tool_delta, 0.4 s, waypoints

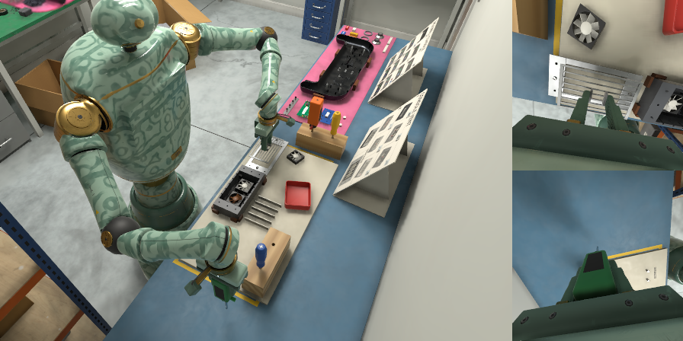R -74 865 378, -1 100 0, -88 -1 47, 42. L 46 979 989, 0 100 0, -46 0 -89, 29. Base. Camera 1057, 0 75 66, 100 -1 0

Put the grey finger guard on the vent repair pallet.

R500500499500500500490 L500491534500500500471 B500500500
